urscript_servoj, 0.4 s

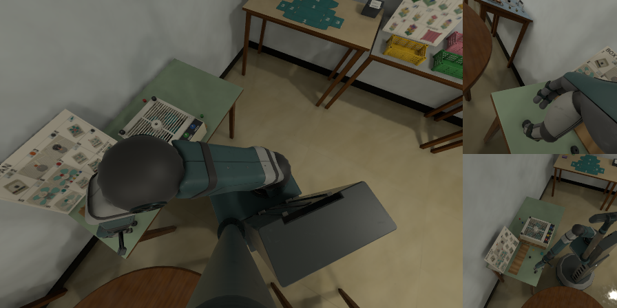R joints -85 38 110 -6 15, 91 579 888, -15 5 -99, 30 95 0, 39, tips 14 20 124, 24 74 125, 7 74 125. Torso joints 647. Base. Camera -7 152 1573, 34 -13 -93, -37 -93 0
servoj([-1.4783, 0.6708, 1.9171, -0.1068, 0.2645])
rq_move(151)
set_thumb([0.014, 0.020, 0.124])
set_index([0.024, 0.074, 0.125])
set_middle([0.007, 0.074, 0.125])
set_torso([0.647])
set_base([0.000, 0.000, 0.0000])

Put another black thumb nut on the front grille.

servoj([-1.4598, 0.7252, 1.8800, -0.1242, 0.2445])
rq_move(197)
set_thumb([0.016, 0.029, 0.123])
set_index([0.024, 0.070, 0.124])
set_middle([0.007, 0.069, 0.124])
set_base([-0.001, 0.000, 0.0002])
